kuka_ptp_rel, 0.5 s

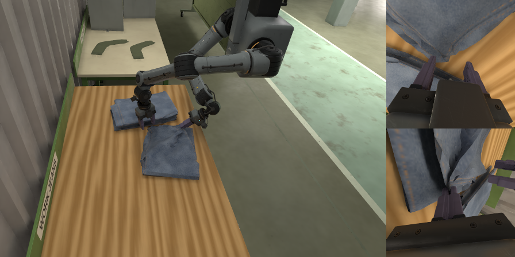R joints 42 6 -107 98 -38 -101 -137, 319 45 854, 75 -9 -66, 66 20 73, 4. L joints 86 1 -128 63 -54 20 -85, 516 44 875, -12 -4 -99, 88 46 -12, 58. Torso joints 518. Base. Camera 592 1172 1810, -22 -74 -64, -97 19 12

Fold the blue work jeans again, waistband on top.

R: GRIP(0.0)
L: PTP_REL {A1 -1.40, A2 -3.12, A3 0.83, A4 -5.15, A5 -4.20, A6 3.13, A7 -19.28}
L: GRIP(54.1)
